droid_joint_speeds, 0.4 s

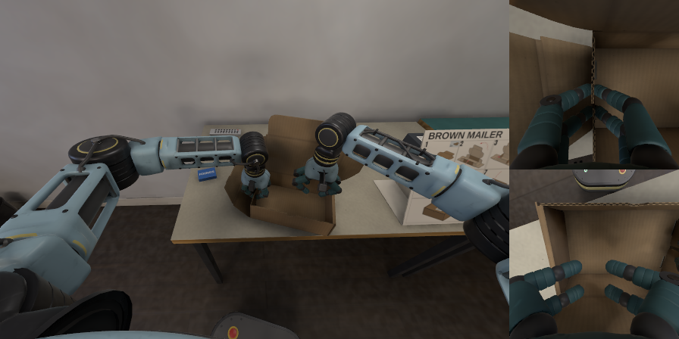R joints 83 23 -85 84 84 -92 -30, 508 -67 97, 0 0 -100, 0 100 0, 26, tips 19 -21 109, 19 21 109, -19 21 109, -19 -21 109. L joints 80 35 -91 100 -108 80 -25, 500 110 46, 17 -1 -99, -2 -100 0, 0, tips 18 5 130, 19 -9 130, -19 -7 130, -19 7 130. Torso joints 631. Base. Camera 131 22 552, 67 18 -72, 25 -97 0

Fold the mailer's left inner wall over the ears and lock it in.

[-0.08, -0.06, -0.05, -0.06, -0.07, 0.09, 0.01, 0.77, 0.000, 0.000, 0.000, 0.000, 0.000, 0.000, 0.000, 0.000, 0.000, 0.000, 0.000, 0.000, 0.00, 0.00, 0.00, 0.00, 0.00, 0.00, 0.00, 1.00, 0.000, 0.000, 0.000, 0.000, 0.000, 0.000, 0.000, 0.000, 0.000, 0.000, 0.000, 0.000, 0.000, 0.000, 0.000, 0.000]
